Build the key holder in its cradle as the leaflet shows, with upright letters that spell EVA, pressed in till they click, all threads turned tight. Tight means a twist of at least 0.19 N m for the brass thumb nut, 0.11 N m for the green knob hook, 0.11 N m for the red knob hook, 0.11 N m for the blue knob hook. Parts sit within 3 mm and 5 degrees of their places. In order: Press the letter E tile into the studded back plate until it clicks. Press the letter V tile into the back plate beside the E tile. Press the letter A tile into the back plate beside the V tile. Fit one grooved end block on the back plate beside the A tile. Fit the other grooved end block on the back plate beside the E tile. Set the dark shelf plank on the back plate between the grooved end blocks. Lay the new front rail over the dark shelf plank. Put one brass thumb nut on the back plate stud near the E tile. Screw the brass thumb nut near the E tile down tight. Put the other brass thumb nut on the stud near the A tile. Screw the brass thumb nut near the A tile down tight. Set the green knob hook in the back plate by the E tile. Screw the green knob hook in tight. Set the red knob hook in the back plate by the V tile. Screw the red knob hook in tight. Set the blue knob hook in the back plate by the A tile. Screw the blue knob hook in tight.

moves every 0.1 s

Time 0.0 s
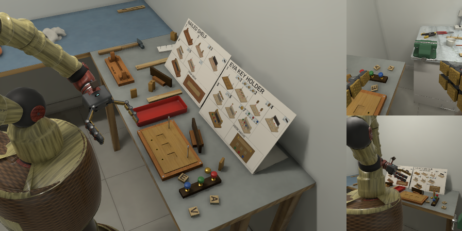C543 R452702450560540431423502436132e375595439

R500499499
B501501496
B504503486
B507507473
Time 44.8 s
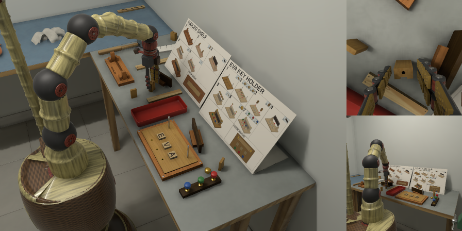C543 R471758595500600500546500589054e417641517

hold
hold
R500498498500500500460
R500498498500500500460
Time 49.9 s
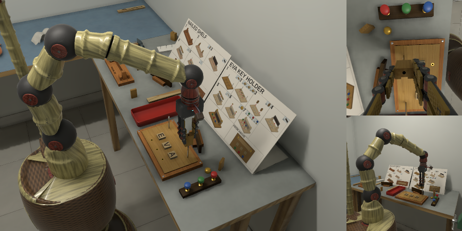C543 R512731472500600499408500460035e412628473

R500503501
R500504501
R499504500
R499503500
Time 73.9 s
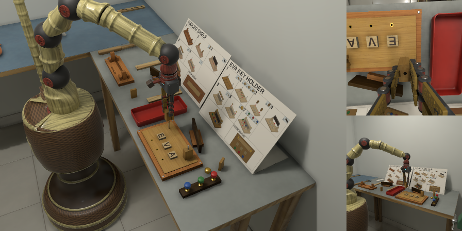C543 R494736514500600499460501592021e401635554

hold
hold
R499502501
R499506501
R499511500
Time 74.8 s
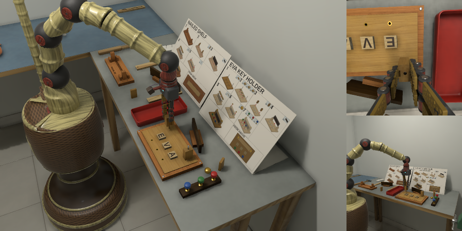C543 R494746515500600499460501592021e403637553

R499516500
R499512500
R499507500
R499503500
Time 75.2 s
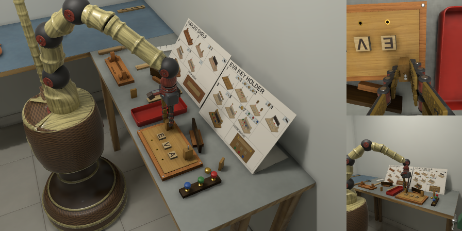C543 R494751515500600499460501592021e405638553

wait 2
R499500500
R499499500500500500513
hold
R499498500
hold
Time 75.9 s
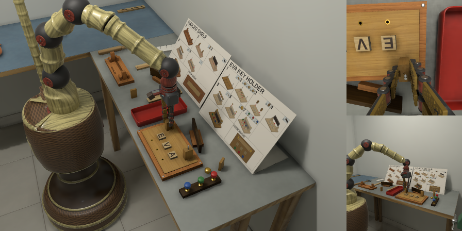C543 R494751514500600499460501592023e405638553

hold
hold
hold
hold
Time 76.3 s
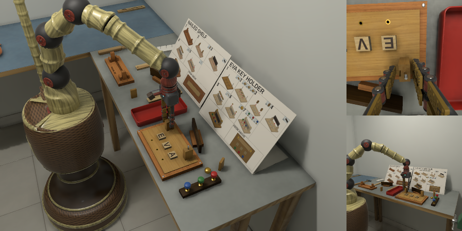C543 R494751514500600499460501592034e405638553

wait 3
R498498501
R497497501
hold
R498498501
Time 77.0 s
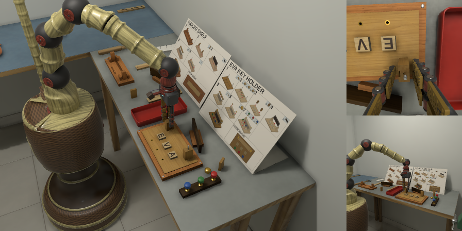C543 R493751515500600499460501592035e404638553

hold
hold
R498486501
R498473501500498499496
R504462499498491496500
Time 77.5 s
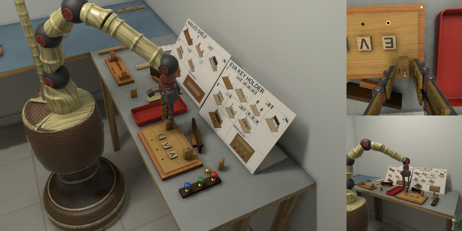C543 R493746515501600499459501591034e402636554

R511462496497482494500
R521469492496471493500
R528480488494463493500
R533490486494459496500
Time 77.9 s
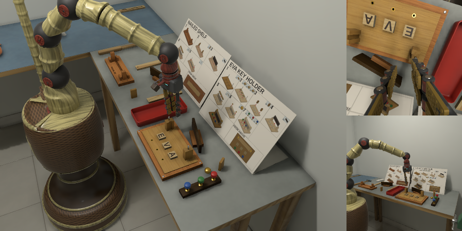C543 R501734511510599496428511569031e401635554

R534495486495459499500
R534503487496459502500
R533508487496460504500
R529517489499464507500
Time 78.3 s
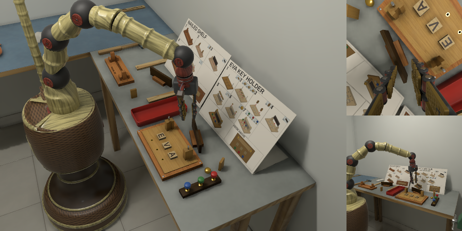C543 R514735506511599496403511523031e414642548

R523523491501471509500
R514527494502483507500
R506524498501493503500
R499513500
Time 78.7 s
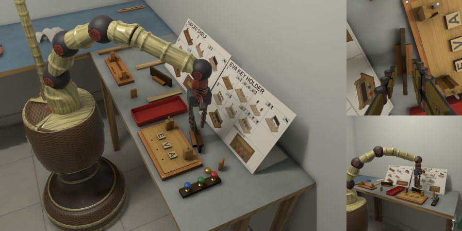C543 R524746502500600500401500488031e428653543

hold
hold
R499498500500500500500
hold
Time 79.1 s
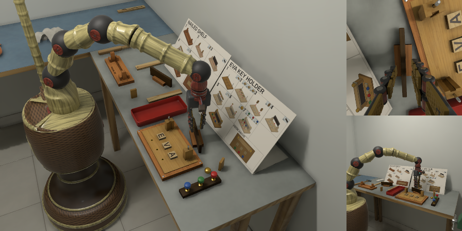C543 R523747502500600500401500487031e428653543

hold
R499502500
R499508499
R499515498
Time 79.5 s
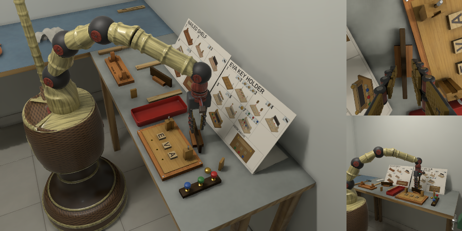C543 R523749502500600500401500487031e429654542

R500517498500501500500
R500515499
R499511500
R498505501
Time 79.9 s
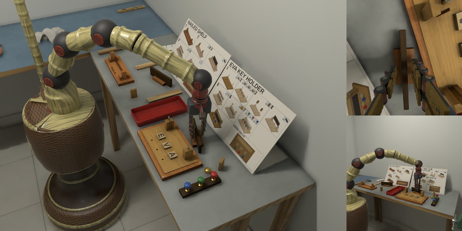C543 R524756501500600500401500488031e430657541

hold
hold
R499498500500500500470
hold
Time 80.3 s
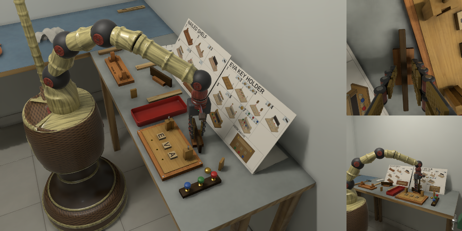C543 R524757501500600500401500488031e430657541

hold
R498498501
hold
hold
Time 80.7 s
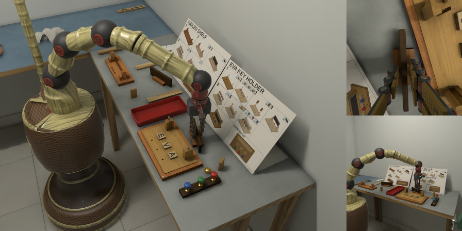C543 R524757501500600500401500488016e430657541

hold
hold
hold
hold
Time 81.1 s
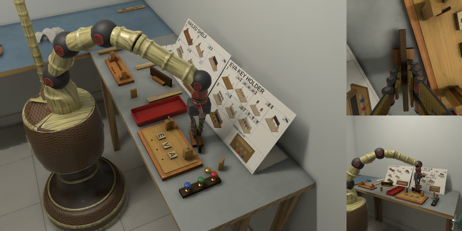C543 R524757501500600500401500488011e430657541

hold
hold
R498486501
R496472500500499500500
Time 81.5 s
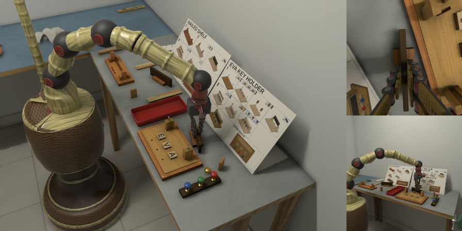C543 R524756501499600500401499488011e430656542

R489456497500495500500
R479452492500491500500
R466460485500486499500
R456476481500483500500
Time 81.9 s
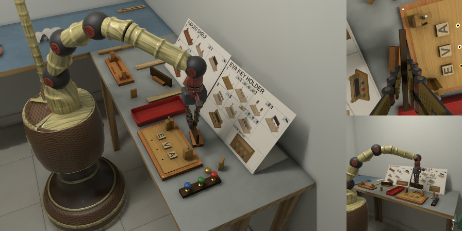C543 R516739498500600500403500476011e421647543

R460490483500485501500
R472495487500489501500
R486499494500494501500
R495498499
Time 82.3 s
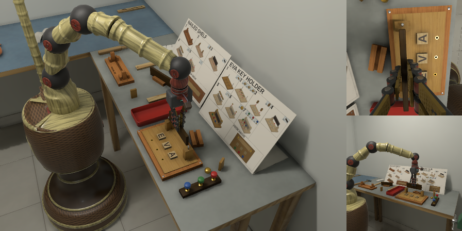C543 R504736492500600500408500460011e413643542

R498498501
hold
hold
hold
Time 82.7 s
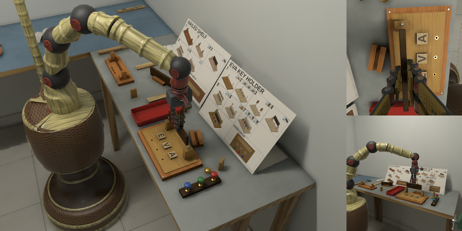C543 R503736492500600500408500460011e413642542

R499500500
R500503499
R499504499
R499502500
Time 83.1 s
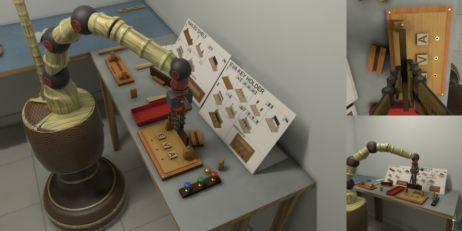C543 R504738492500600500408500460011e414643542

R498501501
R498500501
R499501500
R499500500
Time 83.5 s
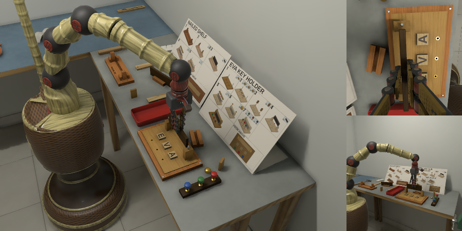C543 R504739492500600500408500460011e414643542

R499500500
hold
hold
R498502501
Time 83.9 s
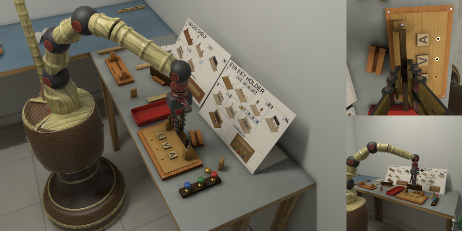C543 R504740492500600500408500460011e414643542

R499506501
R499512501
R499516500
R498519500
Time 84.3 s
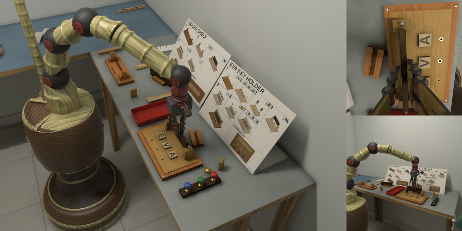C543 R504745492500600500408500460011e415645541

R498517500
R499513501
R499509501
hold
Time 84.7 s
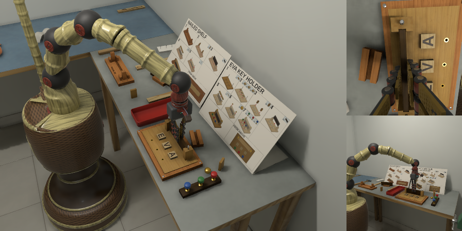C543 R504752492500600500408500460011e416647540

hold
hold
R498499500499500500513
hold
hold
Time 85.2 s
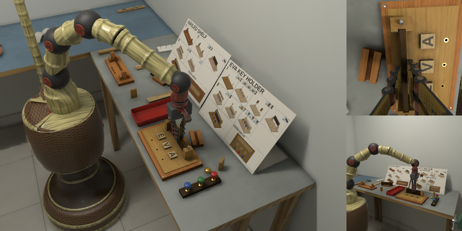C543 R504752492500600500408499460011e416647540

hold
hold
R499498501
hold
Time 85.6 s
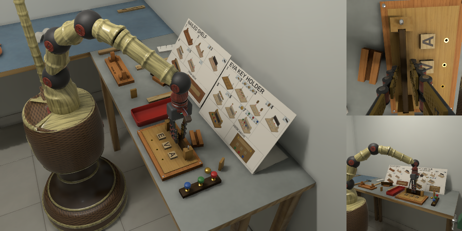C543 R504752492499600499408499460024e416647540

hold
hold
hold
hold
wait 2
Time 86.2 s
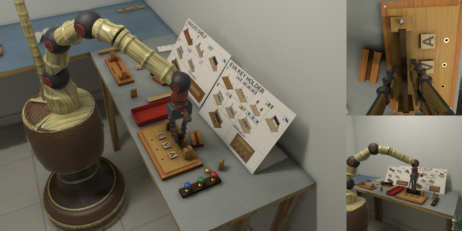C543 R504752492500600499408499460024e416647541

R498487501
R496476502499501498531
R488471508496506491500
R477477516493510483500
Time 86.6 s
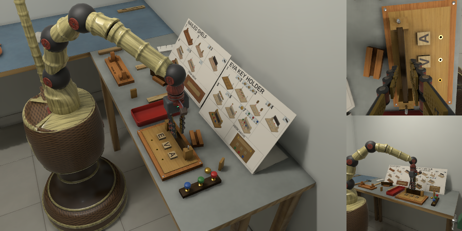C543 R501745494508600495406505465024e410642544

R468483525493514478500
R464489531494515477500
R464494537498516479500
R465496543501516482500
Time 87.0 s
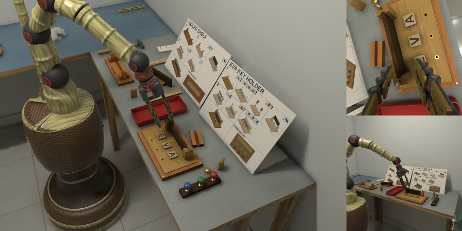C543 R487740508536592483407534485049e381630561

R465496548505516485500
R465497552508515489500
R467497554511515493500
R470498556513514496500
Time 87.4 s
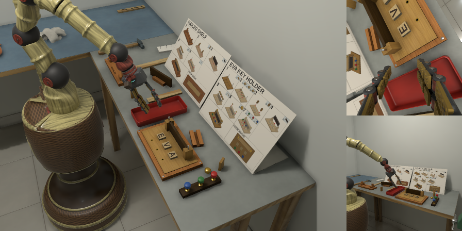C543 R473739530547587483413549510055e357628573

R474498558515513499500
R476499560515512501500
R479499561515511502500
R480500561516511502500
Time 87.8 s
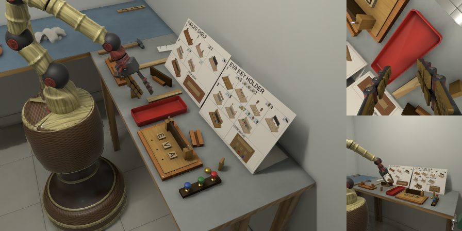C543 R464740556546589493418545535055e343628576

R483500562516511500500
R486500563516511499500
R488501563516511499500
R491501564517511500500
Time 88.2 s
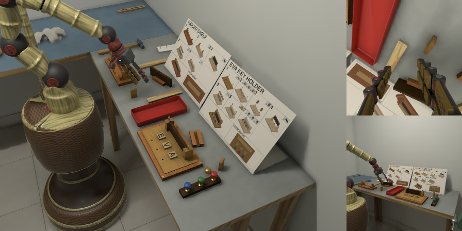C543 R459741582548588503427537558055e334629572

R494502564517510502500
R496502565516510504500
R498503565514510507500
R500503565513510510500
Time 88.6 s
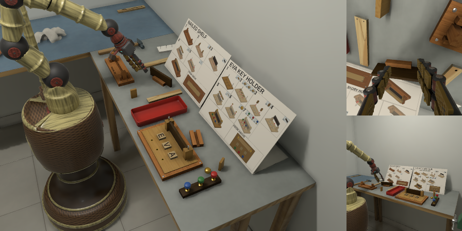C543 R458742609544589514437520575055e341628567

R503505564510511514500
R505507562506512517500
R508509560501512519500
R510512557497511520500
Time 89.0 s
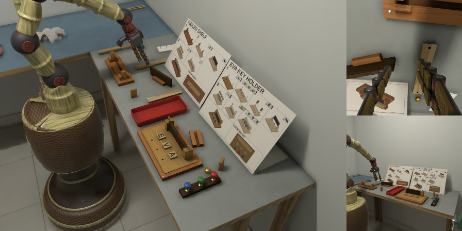C543 R460747635525596512449502586055e363626576

R512516551494510520500
R512521544492509519500
R509524531493505514500
R505523516496502508500
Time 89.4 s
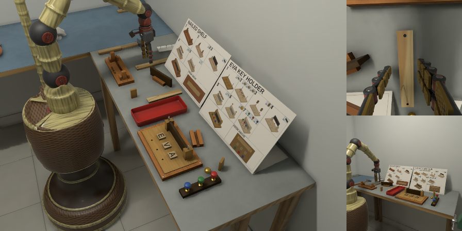C543 R465757652502600500459501591055e388632596

R501514505499500503500
Re516492512
R500499499501500500500
hold
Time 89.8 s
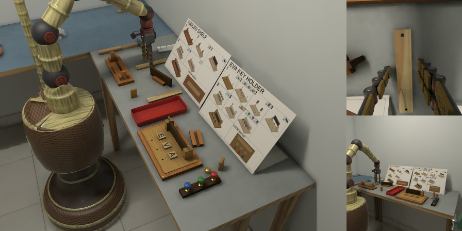C543 R465759652500600500459500591055e392634599

hold
R501502500
R500506500
R500510500
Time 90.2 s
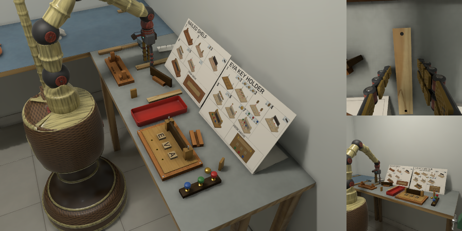C543 R466761652500600500459500591055e393635599

R500510499
R500507498
hold
hold
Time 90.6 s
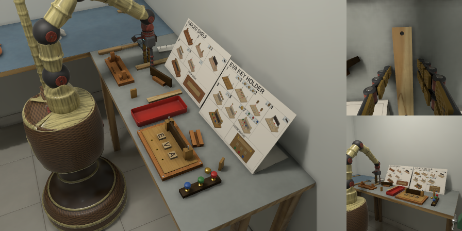C543 R466765652500600500459500591055e395636600

R500497499500500500460
R500498499500500500460
R500499499500500500460
R499499499
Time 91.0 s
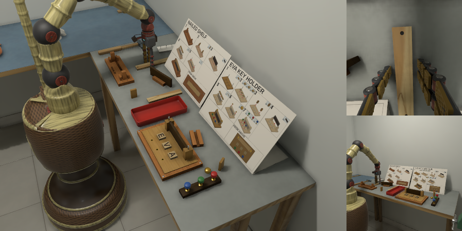C543 R466765652500600500459500591055e395636600

hold
R499498499501500500460
R499498499501500500460
R500498499500500500461
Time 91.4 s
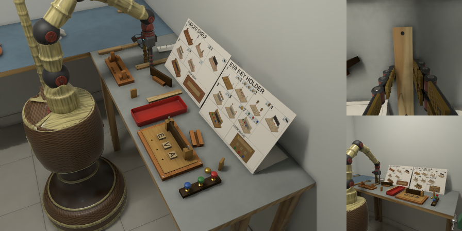C543 R466764653500600500459500591036e395636600

R500498499
hold
hold
hold
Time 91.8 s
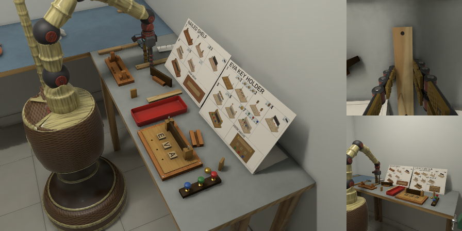C543 R466764653500600500459500591035e395636600

hold
hold
R500498497
hold
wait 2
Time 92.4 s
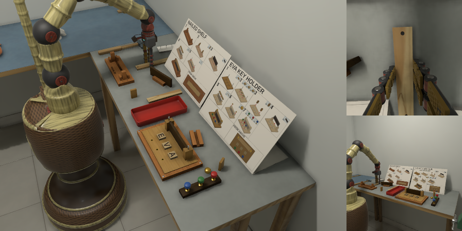C543 R466764652500600500459500591035e395636600

R500487499
R500473498501499499500
R501457495504496494500
R502450490507492489500
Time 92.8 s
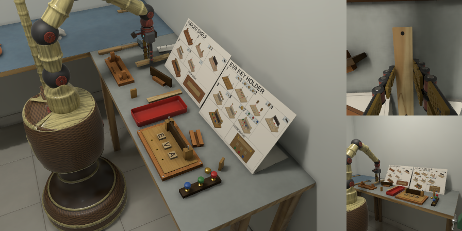C543 R466755652503600502457499590035e389633596

R505450480510487482500
R509458469510483477500
R512469457506482475500
R515476449501483476500
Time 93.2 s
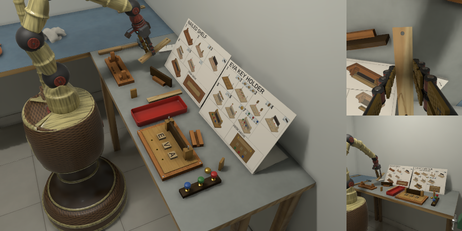C543 R470737640531593518438505578035e367626579

R516484443496485479500
R517487439492487482500
R517490436489489486500
R517491434487490489500
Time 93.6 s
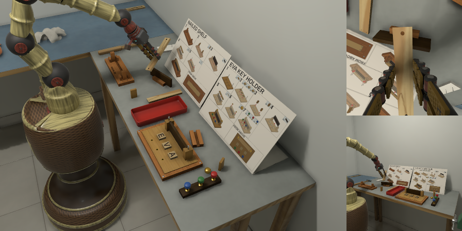C543 R476731615550584519428529563035e352626571

R517493433484491492500
R517494433483491494500
R517495433483492496500
R517495432483492497500
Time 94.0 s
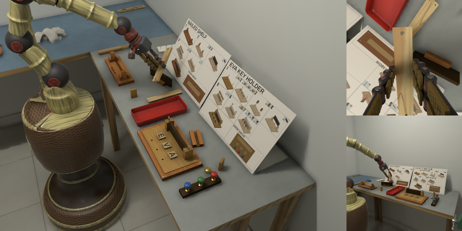C543 R483729588556582509424548543035e349626572

R517496431483492498500
R517497431483493499500
R517498432483493500500
R517498432483492500500
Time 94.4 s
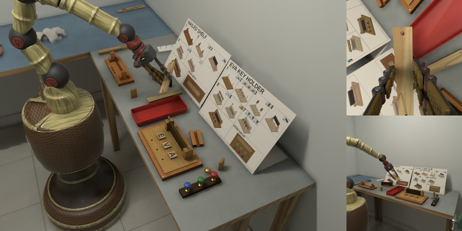C543 R490728560557582496420556521035e355626573

R517499432484492501500
R516500432484492502500
R516500432485492505500
R516500433486491508500
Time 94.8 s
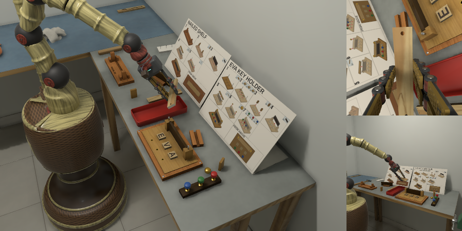C543 R496728531555582486417556498035e367626570

R516501434488490511500
R516503435490489514500
R514504439494487518500
R512506444497486522500
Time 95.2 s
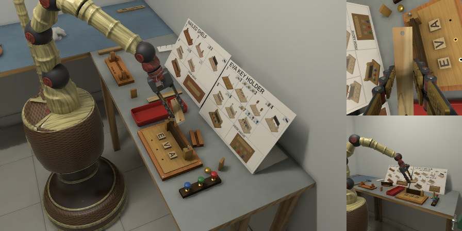C543 R502729505541590483410536477035e385629559

R510509454502486526500
R507513464506487528500
R504516478508490523500
R501518490507495517500
